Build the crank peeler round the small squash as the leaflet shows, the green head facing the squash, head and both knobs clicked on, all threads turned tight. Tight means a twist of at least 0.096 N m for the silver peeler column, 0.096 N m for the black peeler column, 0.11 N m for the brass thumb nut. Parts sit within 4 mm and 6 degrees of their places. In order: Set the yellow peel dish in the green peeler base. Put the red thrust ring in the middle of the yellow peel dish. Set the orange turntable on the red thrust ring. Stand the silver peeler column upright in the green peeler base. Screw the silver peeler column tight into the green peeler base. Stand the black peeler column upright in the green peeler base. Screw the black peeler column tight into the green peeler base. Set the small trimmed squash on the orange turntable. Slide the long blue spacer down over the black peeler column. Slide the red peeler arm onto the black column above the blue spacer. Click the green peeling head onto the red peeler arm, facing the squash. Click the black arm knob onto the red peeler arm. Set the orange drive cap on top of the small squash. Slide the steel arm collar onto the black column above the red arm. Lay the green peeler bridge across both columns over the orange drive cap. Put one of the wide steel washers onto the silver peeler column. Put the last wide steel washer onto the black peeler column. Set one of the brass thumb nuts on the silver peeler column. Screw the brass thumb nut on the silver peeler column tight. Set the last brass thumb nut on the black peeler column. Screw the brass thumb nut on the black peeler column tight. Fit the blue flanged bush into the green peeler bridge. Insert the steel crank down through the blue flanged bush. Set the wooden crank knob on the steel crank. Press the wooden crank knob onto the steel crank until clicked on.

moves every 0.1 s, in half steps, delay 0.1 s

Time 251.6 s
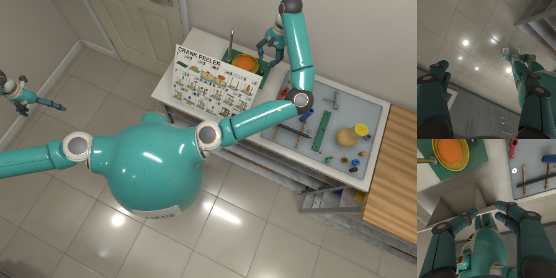C573 R559706399490599489574500432030t500476646i512523647m488523647e573675336 L329716345500600500599500511126t500575645i512426647m488426647e309679276

R560544444496536504500
R560550444496536504500
R558556446498536504500
R556562446498538504500e506516432
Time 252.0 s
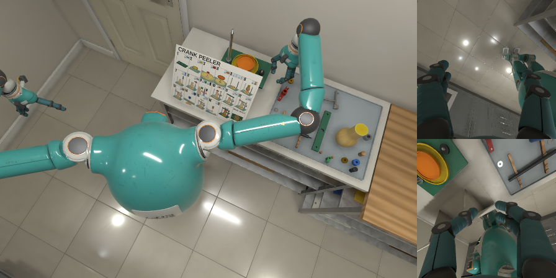C573 R572715386484598490552500415030t500476646i512523647m488523647e577678320 L329716345500600500599500511126t500575645i512426647m488426647e309679276

R556564446498538504500
R556564446498536506500
R556564446498536506500
R556564446500538504500
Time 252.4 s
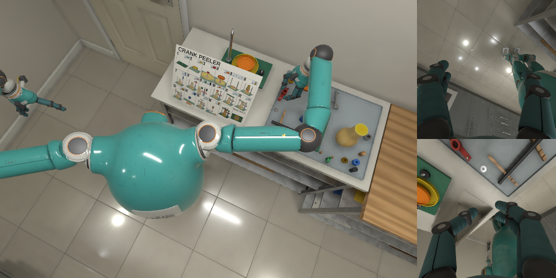C573 R584729374478597494527500404030t500476646i512523647m488523647e577681306 L329716345500600500599500511126t500575645i512426647m488426647e309679276

R556564446500538504500
R556564446500536504500e494514462
R558564444500536504500e496516466
R554562446500536504500e496512474
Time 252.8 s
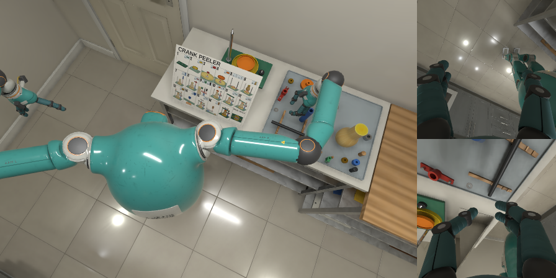C573 R598745360473596501495500400030t500476646i512523647m488523647e576684294 L329716345500600500599500511126t500575645i512426647m488426647e309679276

R552562448500536504500e494496484
R546556454500532504500e494484500
R540544462502526502500e498488502
R530534472502520502500
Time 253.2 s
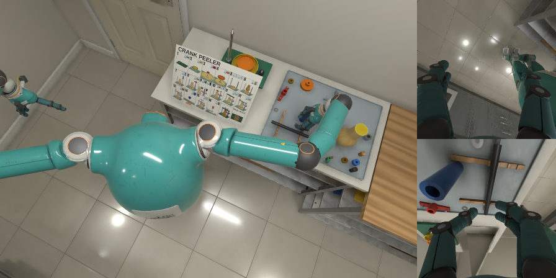C573 R608758350471595509470500405030t500476646i512523647m488523647e575682293 L329716345500600500599500511126t500575645i512426647m488426647e309679276

R522524480502514500500
R514514488500508500500
R508508492500504500500
R504506496500502500500
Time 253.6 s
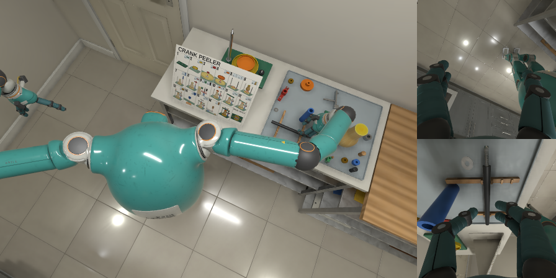C573 R613762346471595512462500408030t500476646i512523647m488523647e575683293 L329716345500600500599500511126t500575645i512426647m488426647e309679276

R504506496500504500500
hold
hold
R500500500
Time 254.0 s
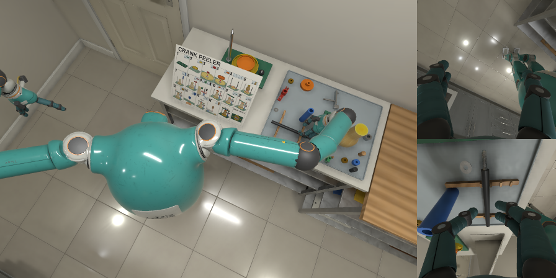C573 R613763345472595513460500408030t500476646i512523647m488523647e575684293 L329716345500600500599500511126t500575645i512426647m488426647e309679276

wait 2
R494518502
R488534506
R486542508498502500500
R486542508e504494520
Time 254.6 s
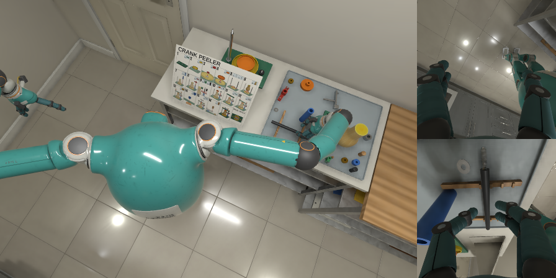C573 R612768346472595513460500409030t500476646i512523647m488523647e575684293 L329716345500600500599500511126t500575645i512426647m488426647e309679276

R488540506
R488536504
R492526504
R494520502
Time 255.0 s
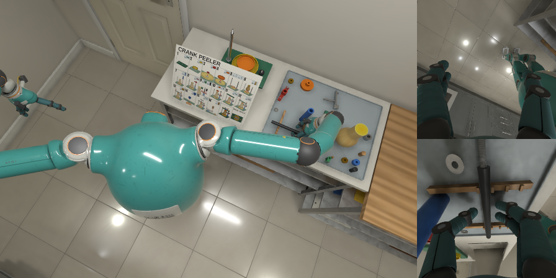C573 R609777347472595512459500409030t500476646i512523647m488523647e577684297 L329716345500600500599500511126t500575645i512426647m488426647e309679276

hold
hold
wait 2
Rt500505500i500495500m500494500
hold
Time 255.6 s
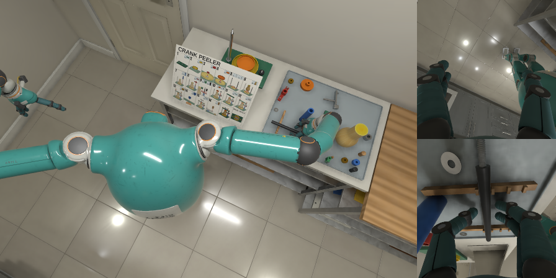C573 R609778347472595512459500409030t500476646i512523647m488523647e577685297 L329716345500600500599500511126t500575645i512426647m488426647e309679276

Rt500506500i500495500m500494500
Rt500505500i500495500m500494500
Rt500505500i500495500m500494500
Rt500505500i500495500m500494500
